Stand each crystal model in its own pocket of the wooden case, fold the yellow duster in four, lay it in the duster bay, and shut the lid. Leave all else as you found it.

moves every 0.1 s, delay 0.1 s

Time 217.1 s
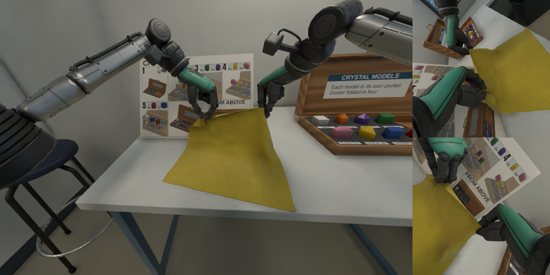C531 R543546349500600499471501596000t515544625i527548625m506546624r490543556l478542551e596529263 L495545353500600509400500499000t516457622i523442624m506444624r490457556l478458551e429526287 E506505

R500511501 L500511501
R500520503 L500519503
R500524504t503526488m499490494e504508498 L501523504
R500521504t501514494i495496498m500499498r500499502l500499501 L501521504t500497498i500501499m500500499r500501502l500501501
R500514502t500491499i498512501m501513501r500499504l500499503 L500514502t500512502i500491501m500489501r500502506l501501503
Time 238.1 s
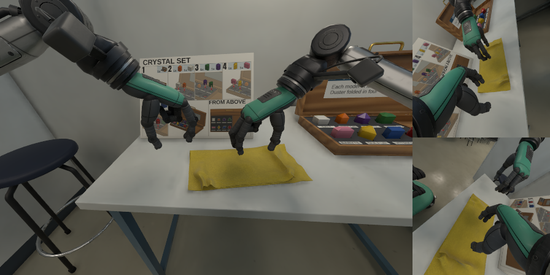C531 R526556321499600500400499496061t515509624i524585626m506585625r490540566l479539560e597541263 L477542317500600500414500449050t515486624i524421625m506421625r490460566l479461560e392528267 E506505

R490522505 L457476519501473500500
R496517502 L456476520500473500500
R498511500 L456476520500473501500
R500504500500500500500 L458477519501474501500e497490492
L462479517501476501500
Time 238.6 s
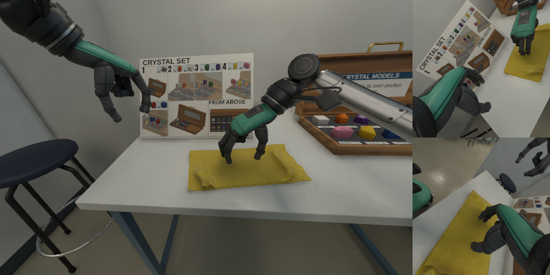C531 R522565323499600500400499495061t515509624i524585626m506585625r490540566l479539560e594545266 L451529329501600500454500411050t515486624i524421625m506421625r490460566l479461560e386524259 E506505

L471484513500482501500
L481490509500488500500
R500500500 L491495504501494500500
L497498501501498501500
L500499500500500501500
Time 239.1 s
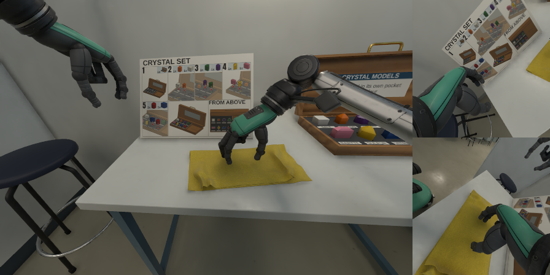C531 R522565323499600500400499495061t515509624i524585626m506585625r490540566l479539560e594545266 L441524333501600501473501404050t515486624i524421625m506421625r490460566l479461560e386522259 E506505

L501500500
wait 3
L500500499
hold
hold
R500501500
R500508500
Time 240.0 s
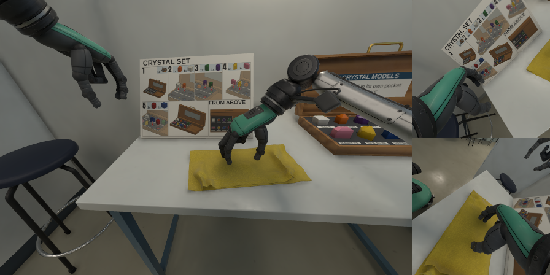C531 R522565323499600500400499495061t515509624i524585626m506585625r490540566l479539560e594545266 L441524333500600500473500404050t515486624i524421625m506421625r490460566l479461560e386522259 E506505

R501515500
R501513500
R500508499
hold
hold
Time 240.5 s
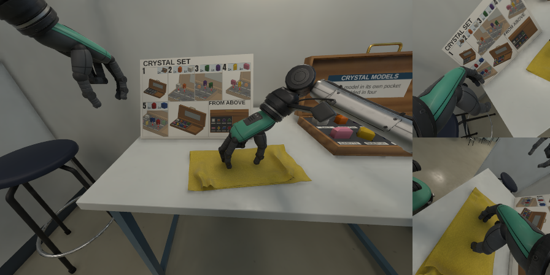C531 R522569323499600501400499495062t514508624i524585626m506585625r490540566l479539560e595548266 L441524333500600500473500404050t515486624i524421625m506421625r490460566l479461560e386523259 E506505

R501506501499500500500
hold
Rt501500500m500501500
hold
Rt501503500i500498499m500498500
Rt501506500i500498500
R500505500t501515500i500494500m500494500r500501498l500500498
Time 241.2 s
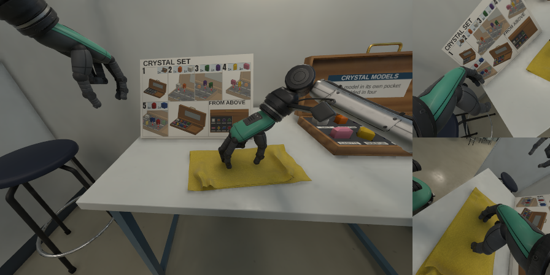C531 R522569323499600501400499495061t514509624i524584625m506584625r490540566l479539560e594547266 L441524333500600500473500404050t515486624i524421625m506421625r490460566l479461560e386523259 E506505

Rt502524498i499490500m500490499r500500497
Rt502525496i499488499m500489498r500500497l501500497
Rt502519496i499489499m500490498r500500497
Rt501508498m500493499
Rt500499501i500496500m500497500r500500499
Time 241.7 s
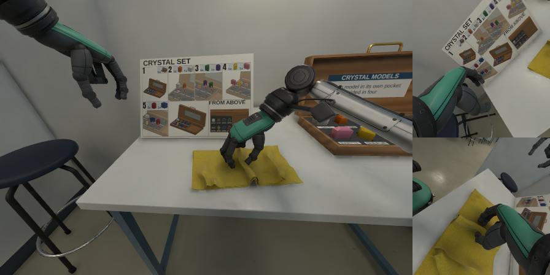C531 R522569323498600500400498495021t516535620i523572624m506570623r490540562l479539556e594548266 L441524333500600500473500404050t515486624i524421625m506421625r490460566l479461560e386522259 E506505

Rt499489503i501501500m500503501r500500502l500500502
Rt499483503i501504501m500507502l500500503
Rt499484503i501505501r500500502
Rt499485502i501505501r500500502
Rt499486502i501505501m500502501r500500502l500500501
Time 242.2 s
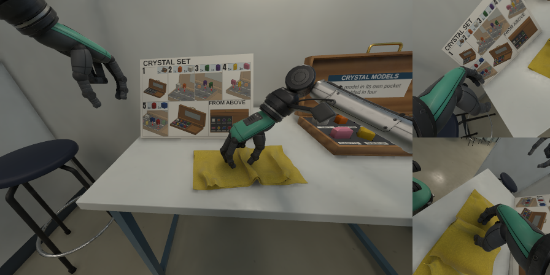C531 R522569323498600500400498495037t515523623i524575625m506576625r490540564l479539559e594548266 L441524333500600500473500404050t515486624i524421625m506421625r490460566l479461560e386522259 E506505

Rt500487502
Rt500495501i500499500m500498500
Rt501505500
Rt502515498i499493499m500494499r500500498l500500498
Rt502524495i499490498m500491497r500500497
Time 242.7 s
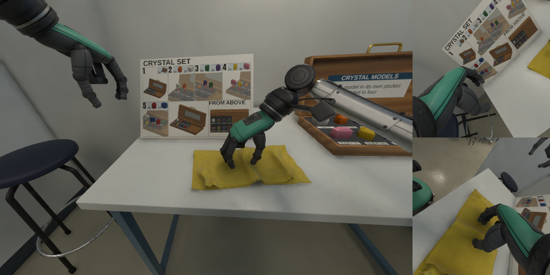C531 R522569323499600501400499495039t514520624i524575625m506574625r490540565l479539559e594547266 L441524333500600500473500404050t515486624i524421625m506421625r490460566l479461560e386523259 E506505

Rt502524494i499489498m500490497l501500497
Rt502517495i499490498m500492498r500500497
Ri499492499m500494499r500500497l501501497
R502504500t501505499i500494500m500495500
R501504500t500503500r500500497l500500498
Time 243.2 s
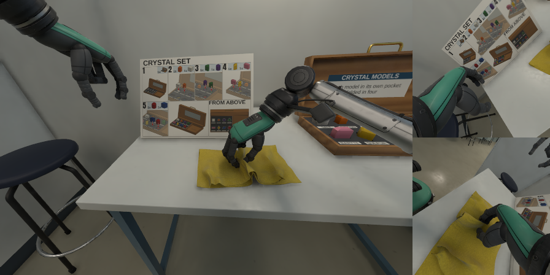C531 R522570323498600500400498495003t517543619i522562623m506562622r491540561l479540555e594548265 L441524333500600500473500404050t515486624i524421625m506421625r490460566l479461560e386522259 E506505

R501505500t499499502i500498501m500499501l500500498
Rm500498500r500501497l500500498
Rm500498500l500501498
Ri500498500
Rt501508498i500494499m499495499r499501499l500501499
Rt501511496i500493498m499493498l500501499
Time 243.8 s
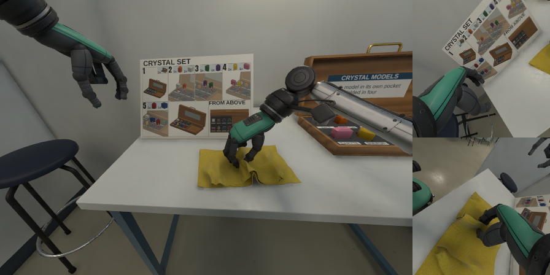C531 R522570323498600500400498495002t516543621i523560624m506560624r490541557l479541552e595548266 L441524333500600500473500404050t515486624i524421625m506421625r490460566l479461560e386523259 E506505

Ri500493498r499501499
Rt501511495i499492497m500493497r500502499
Ri499492498
R501505500
Rm500493497
Rt501512495
R500500500500500500500i499491497m500492497
R501498500
R501495500500500499500
R501484500t501513495
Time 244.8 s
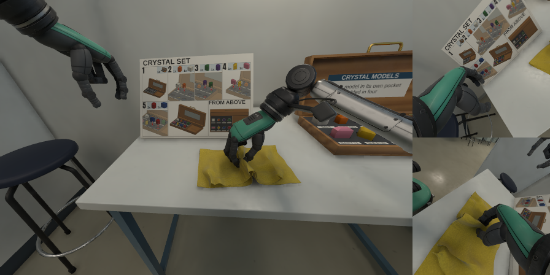C531 R522569323498600500400498495001t517543621i523559624m507558623r490543556l478542551e594547265 L441524333500600500473500404050t515486624i524421625m506421625r490460566l479461560e386522259 E506505

R500473499
R500466499m499493497
R500463500
R500458500t501514495m499492497e490477506
R500455499e489474505
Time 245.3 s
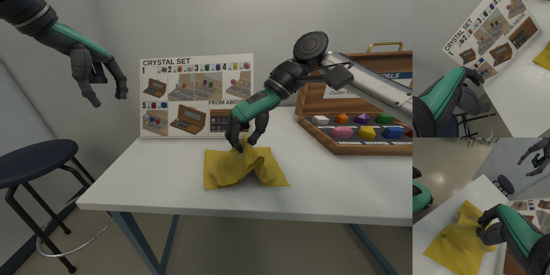C531 R522552323499600500400499495000t517543621i523558624m506558624r490543556l478542551e590539268 L441524333500600500473500404050t515486624i524421625m506421625r490460566l479461560e386522259 E506505

R504453498500502500500t501514494i499491497e491474503
R510455497500505500500m500491496e497476498
R523464494500512500500t501514494
R537474490501519500500i498490497
R551484486501526501500
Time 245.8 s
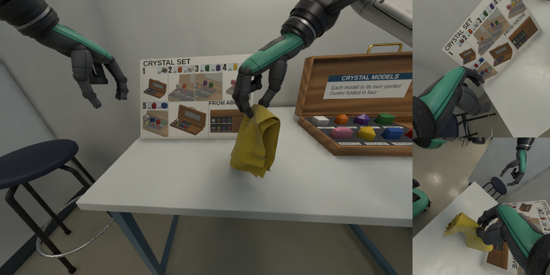C531 R529530321499600501400499508000t517543622i524559625m507559624r490543556l478542551e594529264 L441524333500600500473500404050t515486624i524421625m506421625r490460566l479461560e386523259 E506505

R559489484501530502500
R562492484500531502500t501515493m499491496e544504455
R562492484500531501500e537500454 L500500500
R561492484501532501500
R561491484501532501500
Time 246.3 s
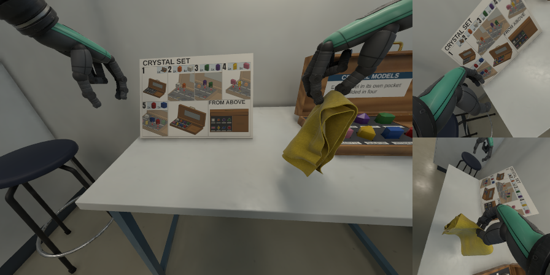C531 R561525313498600504421496561000t516543622i523558625m506558624r490543556l478542551e616531241 L441524333500600500473500404050t515486624i524421625m506421625r490460566l479461560e386522259 E506505

R562492484500531501500
R562491484500531500500
R561491484501532500500
R560492484501532501500
R558492485501530501500
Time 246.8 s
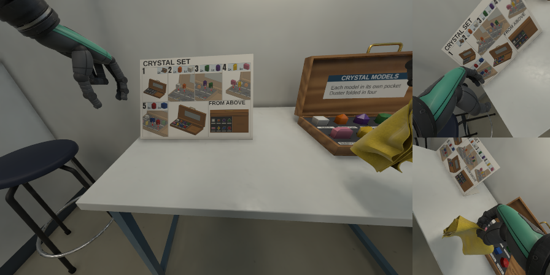C531 R592521305498600506464494593000t515543622i523558625m506558624r490543556l478542551e623533224 L441524333500600500473500404050t515486624i524421625m506421625r490460566l479461560e386523259 E506505

R554493486500527500500m499490496
R541494490500521500500
R527496494500514500500
R513498497500507499500i499491497
R504499499t503516494
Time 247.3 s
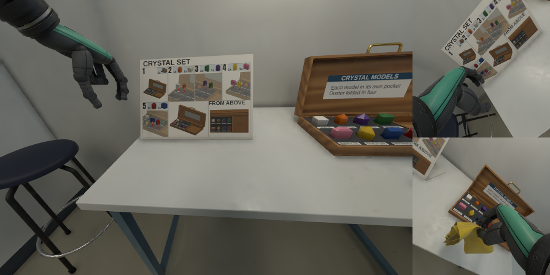C531 R617517298499600508508492599000t514543622i523557625m506558625r490543556l478542551e625534216 L441524333500600500473500404050t515486624i524421625m506421625r490460566l479461560e386523259 E506505

hold
Ri498490496
Rt502516493m500492496
hold
R499500500i498489496
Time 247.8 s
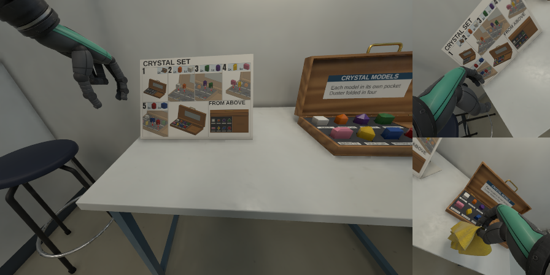C531 R618517298501600508510492599000t516544622i523558625m506556624r490543556l478542551e625534215 L441524333500600500473500404050t515486624i524421625m506421625r490460566l479461560e386523259 E506505

hold
hold
R500500500
hold
hold
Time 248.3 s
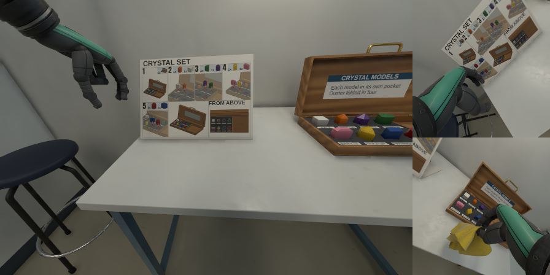C531 R618517298501600508509492599000t516544622i523558625m506556624r490543556l478542551e625534215 L441524333500600500473500404050t515486624i524421625m506421625r490460566l479461560e386523259 E506505

hold
hold
hold
hold
E497500
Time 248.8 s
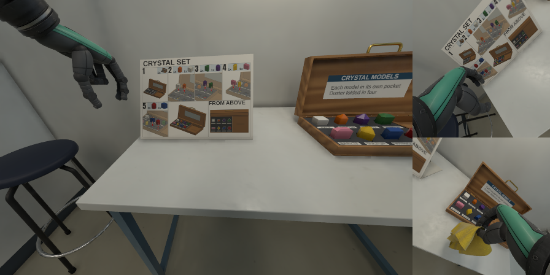C531 R618517298501600508509492599000t516544622i523558625m506556624r490543556l478542551e625534215 L441524333500600500473500404050t515486624i524421625m506421625r490460566l479461560e386523259 E506505

E479500
E448500
E415500
E392500
E387500
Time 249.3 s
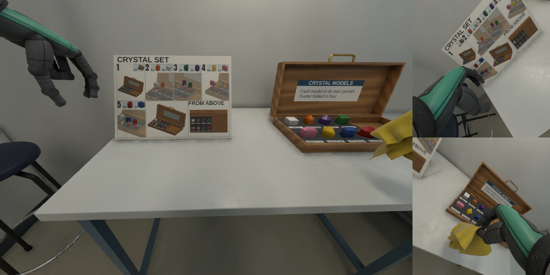C531 R600518322499600508488492599000t516544622i523558625m506556624r490543556l478542551e625534242 L421524319500600500494500400050t515486624i524421625m506421625r490460566l479461560e382523234 E493505

E401500
E432500
hold
hold
hold
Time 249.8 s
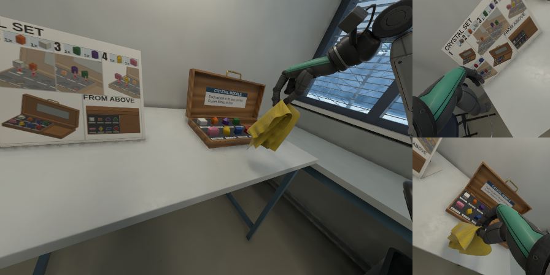C527 R558519353496600507452492587000t516544622i523558625m506556624r490543556l478542551e611535288 L393526283500600500532500405050t515486624i524421625m506421625r490460566l479461560e389524190 E468505

hold
hold
hold
hold
B501497500
B503489500
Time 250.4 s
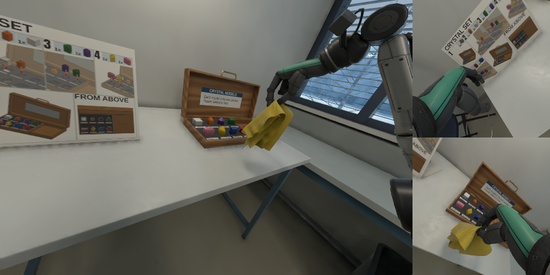C527 R557519353496600507451492587000t516544622i523558625m506556624r490543556l478542551e610535289 L392526282500600500533500405050t515486624i524421625m506421625r490460566l479461560e389524189 E468505

B507478500
B511466500
B514456500
B516449500
B517443500
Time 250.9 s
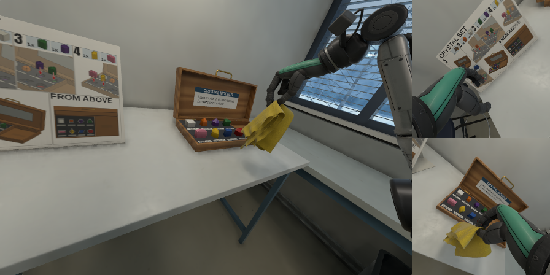C527 R557519353496600507451492587000t516544622i523558625m506556624r490543556l478542551e612535292 L392526282500600500533500405050t515486624i524421625m506421625r490460566l479461560e392524191 E468505

B518440500
B519439501
B519440500
B517443500
B515450500
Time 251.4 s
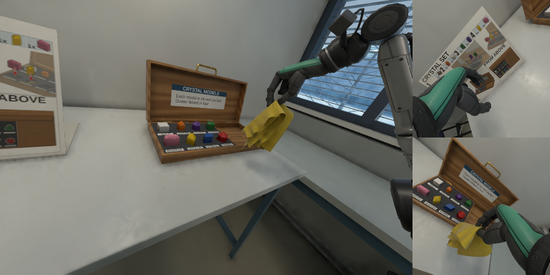C527 R557519353496600507451492587000t516544622i523558625m506556624r490543556l478542551e612535291 L392526282500600500533500405050t515486624i524421625m506421625r490460566l479461560e391524191 E468505

B513458500
B510468500
B507479500
B503490500
hold
